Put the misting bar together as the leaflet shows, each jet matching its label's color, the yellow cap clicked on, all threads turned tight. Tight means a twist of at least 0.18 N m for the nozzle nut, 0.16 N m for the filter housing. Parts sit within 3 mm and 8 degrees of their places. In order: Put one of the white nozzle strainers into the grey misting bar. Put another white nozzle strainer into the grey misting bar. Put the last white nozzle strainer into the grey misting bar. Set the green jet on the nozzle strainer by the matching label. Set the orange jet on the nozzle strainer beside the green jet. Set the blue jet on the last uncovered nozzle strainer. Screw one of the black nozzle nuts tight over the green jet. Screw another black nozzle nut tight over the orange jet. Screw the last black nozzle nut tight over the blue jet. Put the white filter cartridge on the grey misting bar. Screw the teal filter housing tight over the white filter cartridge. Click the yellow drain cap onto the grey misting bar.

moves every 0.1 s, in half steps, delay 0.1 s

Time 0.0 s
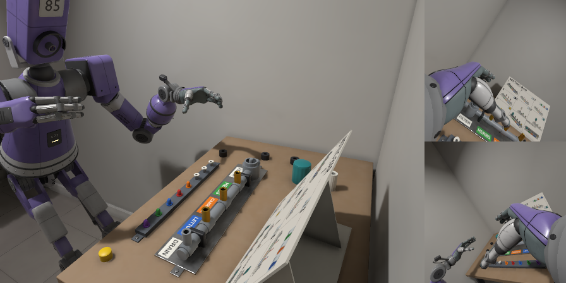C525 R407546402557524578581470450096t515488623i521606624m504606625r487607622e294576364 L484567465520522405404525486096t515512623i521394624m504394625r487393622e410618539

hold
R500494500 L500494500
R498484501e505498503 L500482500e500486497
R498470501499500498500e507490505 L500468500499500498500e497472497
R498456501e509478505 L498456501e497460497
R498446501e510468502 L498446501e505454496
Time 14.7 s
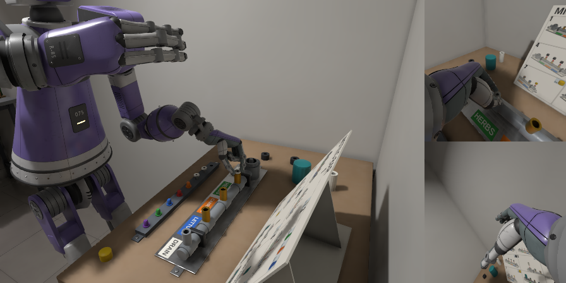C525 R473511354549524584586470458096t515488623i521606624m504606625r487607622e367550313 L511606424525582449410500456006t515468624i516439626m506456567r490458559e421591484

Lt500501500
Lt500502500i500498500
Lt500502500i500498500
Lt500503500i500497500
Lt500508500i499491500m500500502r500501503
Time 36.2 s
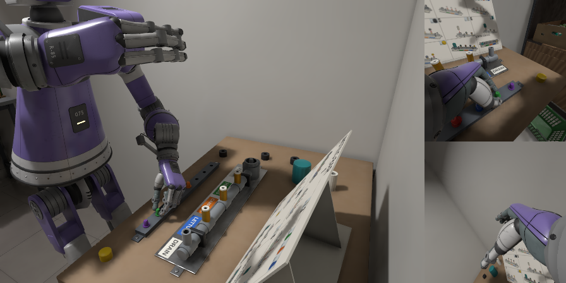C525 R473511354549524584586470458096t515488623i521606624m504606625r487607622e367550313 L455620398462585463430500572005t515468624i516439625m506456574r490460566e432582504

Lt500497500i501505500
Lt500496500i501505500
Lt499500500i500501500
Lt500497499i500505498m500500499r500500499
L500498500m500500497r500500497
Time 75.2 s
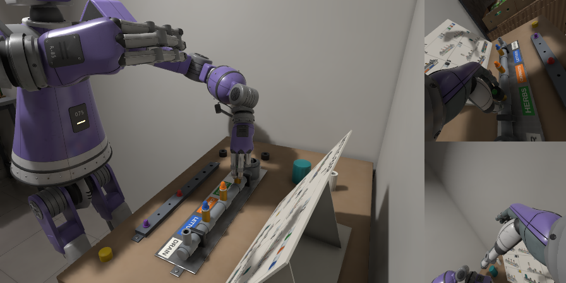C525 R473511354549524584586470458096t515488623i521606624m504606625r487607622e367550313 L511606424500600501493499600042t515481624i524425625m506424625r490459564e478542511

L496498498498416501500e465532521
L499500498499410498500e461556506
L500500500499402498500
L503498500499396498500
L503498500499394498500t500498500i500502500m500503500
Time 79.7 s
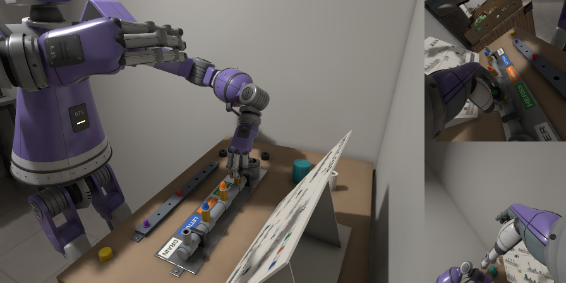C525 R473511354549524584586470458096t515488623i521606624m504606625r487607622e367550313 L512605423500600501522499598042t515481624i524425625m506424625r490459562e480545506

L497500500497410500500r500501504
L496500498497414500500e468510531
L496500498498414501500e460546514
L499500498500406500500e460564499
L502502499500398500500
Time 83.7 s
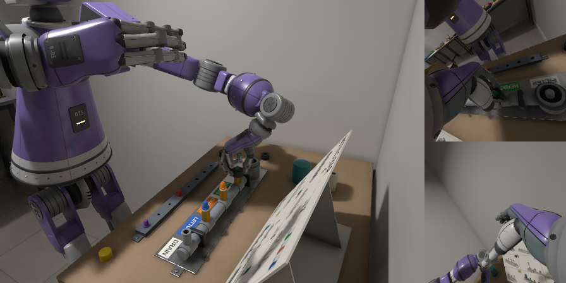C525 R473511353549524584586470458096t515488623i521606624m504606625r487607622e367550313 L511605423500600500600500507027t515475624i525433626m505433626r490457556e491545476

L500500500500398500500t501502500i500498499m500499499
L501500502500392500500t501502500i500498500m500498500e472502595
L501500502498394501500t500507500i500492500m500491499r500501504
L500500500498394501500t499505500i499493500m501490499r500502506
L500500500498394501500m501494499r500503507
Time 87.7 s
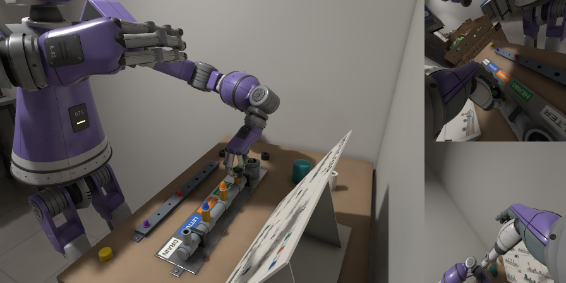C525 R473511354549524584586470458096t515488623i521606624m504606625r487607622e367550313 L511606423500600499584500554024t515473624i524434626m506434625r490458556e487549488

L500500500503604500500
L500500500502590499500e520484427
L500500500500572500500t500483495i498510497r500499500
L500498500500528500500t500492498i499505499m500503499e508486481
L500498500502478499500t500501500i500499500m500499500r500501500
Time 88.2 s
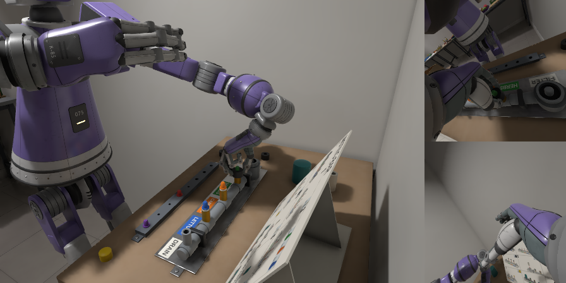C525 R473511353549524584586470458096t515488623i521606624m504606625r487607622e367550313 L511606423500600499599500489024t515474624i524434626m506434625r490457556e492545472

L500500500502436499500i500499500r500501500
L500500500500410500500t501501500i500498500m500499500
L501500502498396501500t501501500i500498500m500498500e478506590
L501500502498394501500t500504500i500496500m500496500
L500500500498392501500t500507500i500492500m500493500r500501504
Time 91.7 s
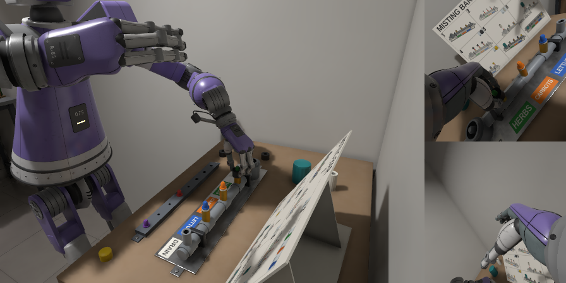C525 R473511354549524584586470458096t515488623i521606624m504606625r487607622e367550313 L511606423500600501448499585023t514473624i523435625m506435625r490458557e473549513

L501500502498588501500r500499499
L501500502500584500500
L501500502500588500500
L501500502498594501500
L500500500498594501500e534512437
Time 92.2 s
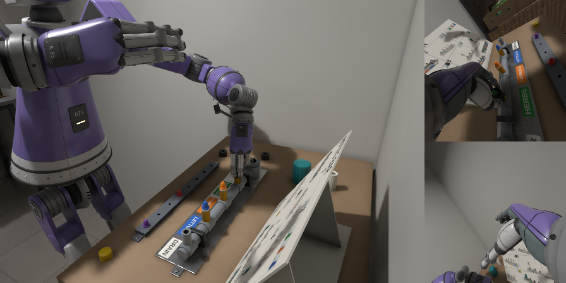C525 R472511353549524584586470458096t515488623i521606624m504606625r487607622e367550313 L511606423500600500527500596024t515473624i523434625m506434625r490457556e481545506

L500500500500588500500
L500500500500572500500
L500500500500560500500
L500500500502554499500
L498500501502552499500t497481494i499511497
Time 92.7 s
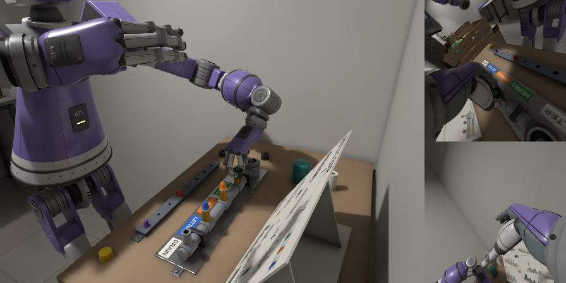C525 R473511353549524584586470458096t515488623i521606624m504606625r487607622e367550313 L511606423500600499580501561024t518473624i523434625m505435625r490457556e487547490

L498500501502552499500e518492452
L498500501502552499500
L500500503502552499500t494480494
L500500500500552500500e515490455
L502500499500540500500t492481494m501509497
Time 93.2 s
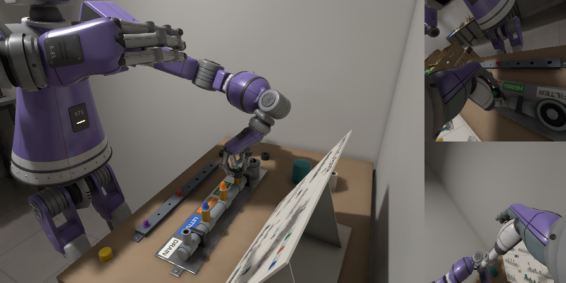C525 R472511354549524584586470458096t515488623i521606624m504606625r487607622e367550313 L511606424500600499598500518022t520472624i523435625m505434625r490457556e491545479

L500500497500524500500
L500500500502516499500
L500500500502514499500t492481494
L500500500500514500500
L501500502500514500500
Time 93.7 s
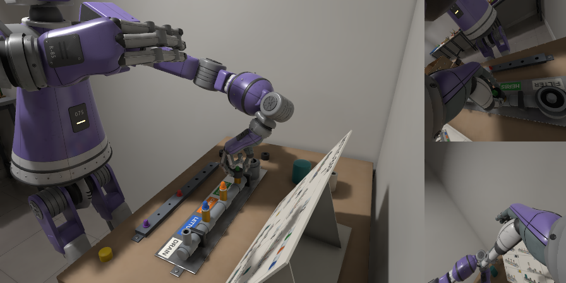C525 R473511353549524584586470458096t515488623i521606624m504606625r487607622e367550313 L511606423500600499600500501023t518473624i524434625m505435625r490457556e492544475

L501500502500514500500t491481493m501508497
L501500502500514500500
L500500503500514500500
L500500503500514500500
L500500503502514499500t491481494
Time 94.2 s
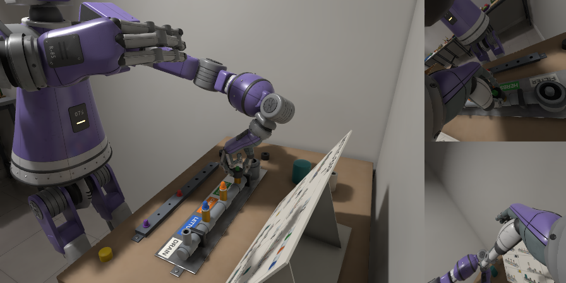C525 R473511353549524584586470458096t515488623i521606624m504606625r487607622e367550313 L511606423500600499599500490024t517473624i523434625m506435625r490457556e492544472

L500500500500498500500
hold
hold
hold
hold
L500500500500504500500t493485496i499508498m501506498
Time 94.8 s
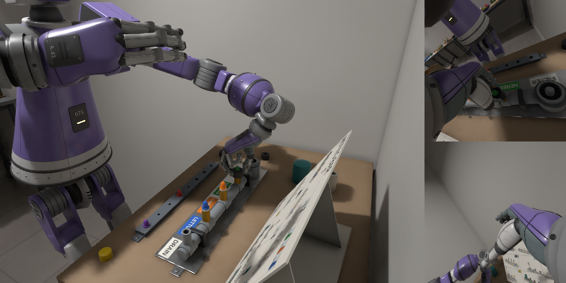C525 R473511353549524584586470458096t515488623i521606624m504606625r487607622e367550313 L511606423500600499600500492024t516473624i524434625m506435625r490457556e492544473

Lt498495499i500503499m500502499
L500500500500504500500t500501500i500499500m500499500
Li500499500m500498500
Lt502502500i500498500m500498500
Lt501502500i500498500m500498500
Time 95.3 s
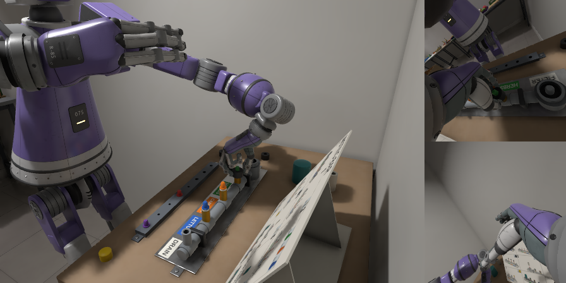C525 R473511353549524584586470458096t515488623i521606624m504606625r487607622e367550313 L511606423500600499599500490028t515476624i524432625m506433625r490457556e492544472

Lt501505500i500495500m500493500r500501502
Lt500508500i500492500m500489500r500501505
Lm500492500r500501505
Lr500501506
L500498500r500501505
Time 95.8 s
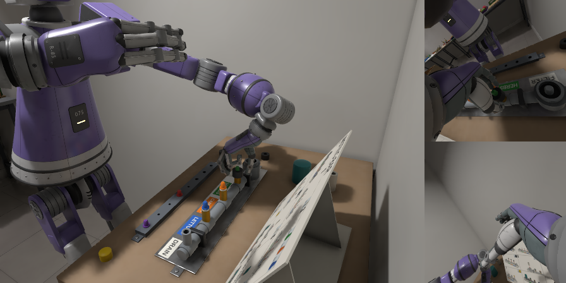C525 R473511354549524584586470458096t515488623i521606624m504606625r487607622e367550313 L511606423500600499599500489045t515483624i524423625m506423625r490459562e492544472

L500486500r500501504
L501470502500494500500
L502456506500470500500
L507448515500442500500r500500501
L517456537500426500500m501500500
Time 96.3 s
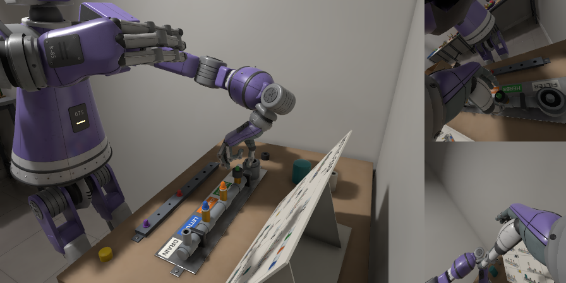C525 R473511353549524584586470458096t515488623i521606624m504606625r487607622e367550313 L512597424500600499599500511046t515484624i524423625m506423625r490460566e492541479

L528468560500422500500e481480598
L532480572498420501500
L534488573498422501500
L535494575500424500500
L538498575500422500500
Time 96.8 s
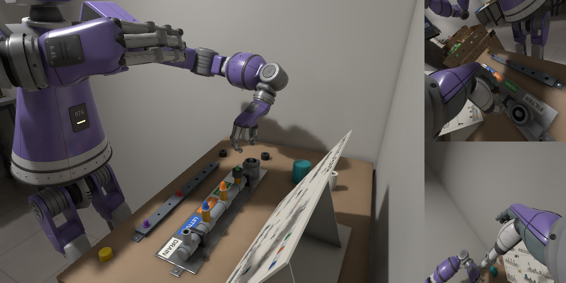C525 R473511354549524584586470458096t515488623i521606624m504606625r487607622e367550313 L521592443501600500566500575046t515484624i524423625m507423625r490460566e484537505

L535504572500424500500
L535506575500422500500
L535510575500422500500
L532512572499424498500
L535518575500422500500
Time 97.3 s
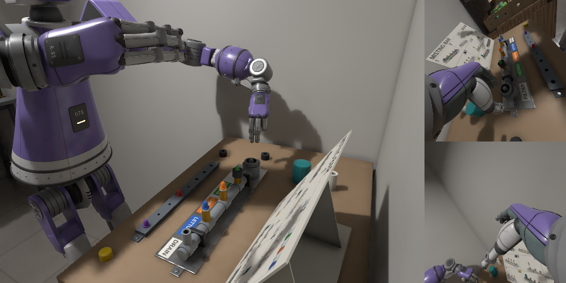C525 R473511354549524584586470458096t515488623i521606624m504606625r487607622e366550313 L530594462500600500500500600046t515484624i524423625m507423625r490460566e472529523

L535522572500422500500
L533530566500422500500
L529534561499424498500
L522536549500430497500
L516536536502436499500
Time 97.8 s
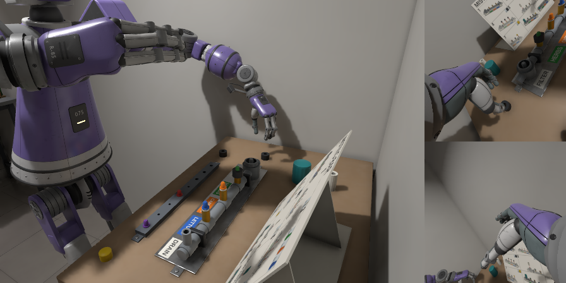C525 R473511354549524584586470458096t515488623i521606624m504606625r487607622e367550313 L538602480500600500434500575046t515484624i524423625m507423625r490460566e465522530

L512532524500440500500
L509528514500444500500
L505526509500446500500
L504522505500450500500
L503518503499454498500
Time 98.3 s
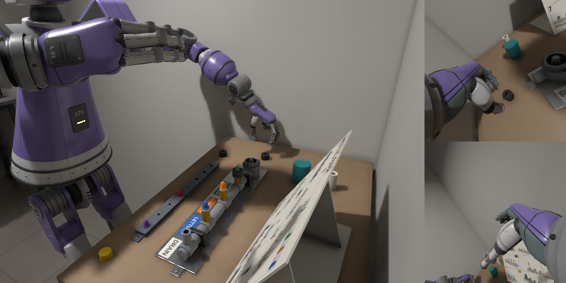C525 R473511354549524584586470458096t515488623i521606624m504606625r487607622e367550313 L540609484499600500406499534046t515484624i524423625m507423625r490460566e465524530

L504512502499464498500
L503506500500482500500
hold
hold
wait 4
L504516492e511506491
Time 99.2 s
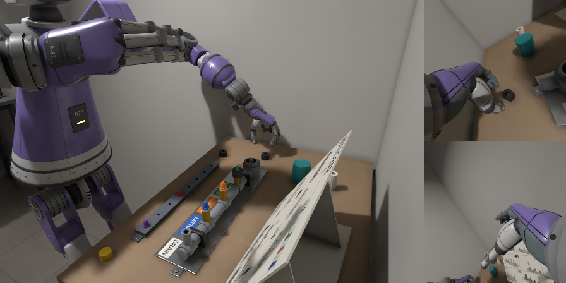C525 R473511354549524584586470458096t515488623i521606624m504606625r487607622e367550313 L541611484500600500402500518046t515484624i524423625m507423625r490460566e466526529

L506532485502498499500e516520485
L507542484e512534483
L503546487t500497500i500503500m500503500e512532483
L501538492t500495500i500505500m500505500e507524487
L499528493i500505500m500505500
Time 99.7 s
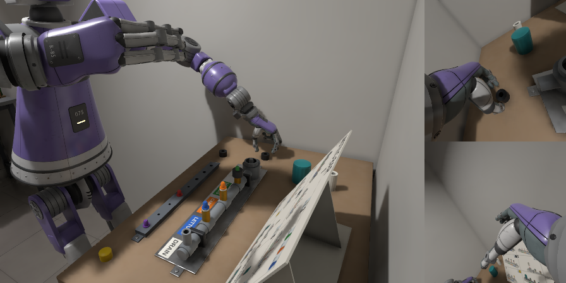C525 R473511353549524584586470458096t515488623i521606624m504606625r487607622e367550313 L542620481500600501401500517044t516483624i524424625m507424625r490460566e469532525

L500512497499500498500t499495500i500505500m500505500
Lt499496500i500505500m500505500
Lt500496500i500505500m500505500
Lt500496500i500505500m500505500
Lt500496500i500505500m500505500
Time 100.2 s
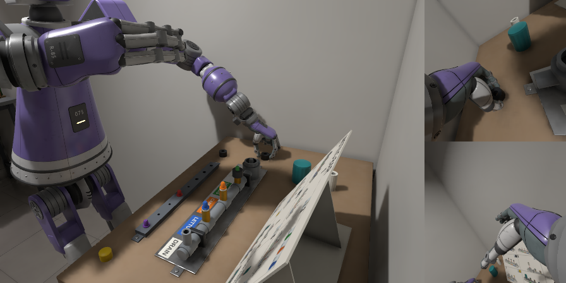C525 R473511354549524584586470458096t515488623i521606624m504606625r487607622e366550313 L542623480500600500401500517029t515476624i524432626m507432625r490460566e469534525

Lt500501500i500501500m500505500
L500496500m500503500
L499478498t501494499i499503499m500501499r500500499
L498456494t501487498i499506499m499502499r500500497
L491436479t501490498i499504499m499501499
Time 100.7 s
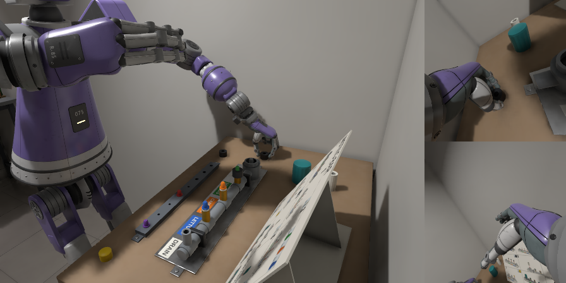C525 R473511354549524584586470458096t515488623i521606624m504606625r487607622e366550313 L542620480501600500401501517026t515476625i524434625m507436625r490460566e468531526

L481426464i499505499m500503499r500500497
L470426444t500492498i499506498m500504498r500500497
L462434428t500491498
L457446416t500489498i499507498m500505498r500500497
L454458411t501488497
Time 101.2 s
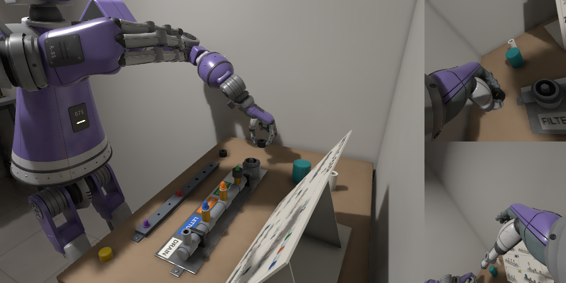C525 R473511354549524584586470458096t515488623i521606624m504606625r487607622e366550313 L534601466501600500401501517025t515475624i524435625m506436625r490460561e468527527

L453466407r500499497
L451472408r500499497
L451478405
L450484404e539544443
L451490405r500499499
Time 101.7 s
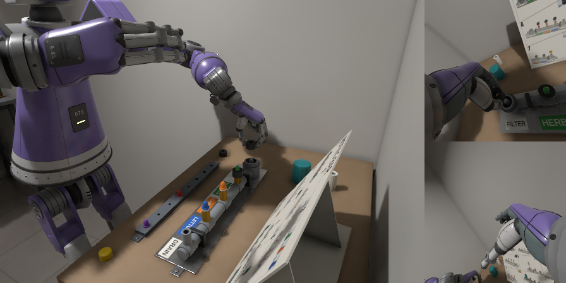C525 R473511354549524584586470458096t515488623i521606624m504606625r487607622e366550313 L521593442501600500401501517025t514475624i524435625m506436625r490459557e476537517

L451492405
L450496404
L450500404
L451508408e522542407
L453514414e516538409
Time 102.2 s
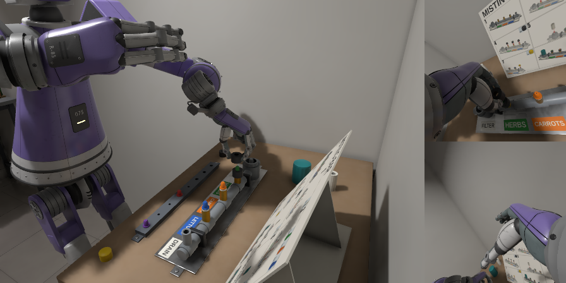C525 R473511354549524584586470458096t515488623i521606624m504606625r487607622e366550313 L508592416501600500401501517025t514475624i524435625m506436625r490458556e484550494

L466522432e508532427
L474530452
L487528474
L497526493
L500516500
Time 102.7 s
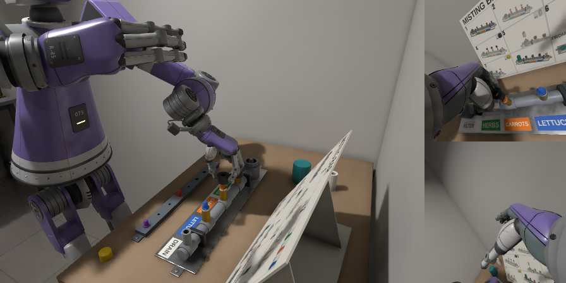C525 R473511353549524584586470458096t515488623i521606624m504606625r487607622e367550313 L501599402501600500401501517025t514475624i524435625m506436625r490458556e484557482

hold
hold
hold
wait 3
L498502501
L497504503497500500500
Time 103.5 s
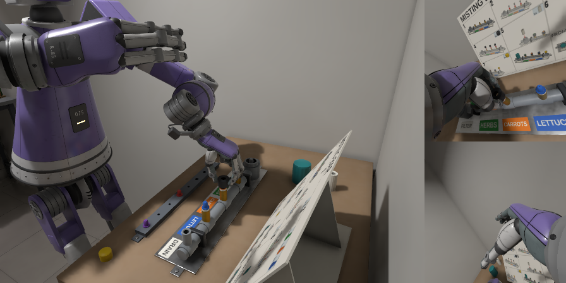C525 R473511354549524584586470458096t515488623i521606624m504606625r487607622e367550313 L501600402501600500401501517025t514475624i524435625m506436625r490458556e484557482

L497508503494500499500
L498510501
L500512500
L500512497
L500512500
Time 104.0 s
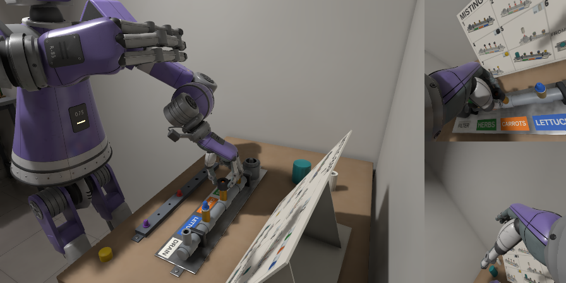C525 R473511354549524584586470458096t515488623i521606624m504606625r487607622e367550313 L500603403501600498401501517025t514475624i524435625m506436625r490458556e483558484

L500510500
L500510500
L500506500
L500504500
hold
hold
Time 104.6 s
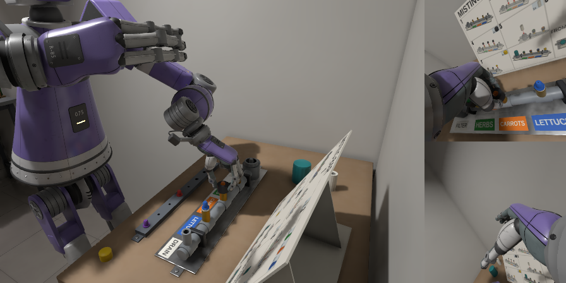C525 R472511354549524584586470458096t515488623i521606624m504606625r487607622e367550313 L500605403501600498401501517025t514475624i524435625m506436625r490458556e482559484

L500502500503516500500t502486497i499508498m500505498r500499500
L500502497506536501500t502482495i499510497m500507497
L500502497506566501500t502481495e511460545
L499502498503594500500
L500502500500606500500
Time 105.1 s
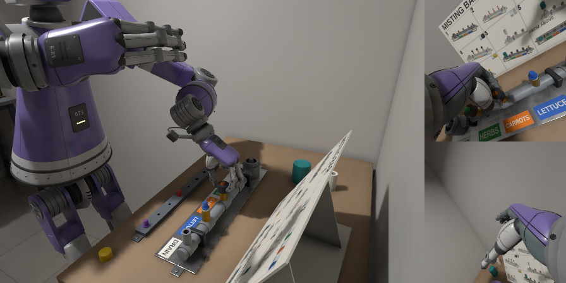C525 R473511354549524584586470458096t515488623i521606624m504606625r487607622e367550313 L500605402501600501419500559024t515474624i524435625m507436625r490457556e484551492

L498504501500606503500
L498502501500598503500e522434521
L497502500498586501500e532424498
L498502501498578501500e532430482
L501502502500574500500
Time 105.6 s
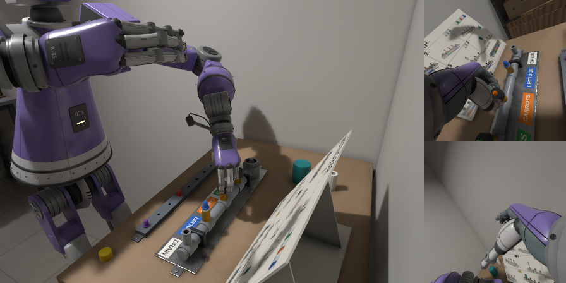C525 R473511354549524584586470458096t515488623i521606624m504606625r487607622e367550313 L500605402501600500493500600024t514474624i524435625m507435625r490457556e490534496

L501502502501572502500
L501502502501578502500e512502461
L501502502500588500500
L501502502500596500500
L500502503501604502500i498512497m499508498e515514413
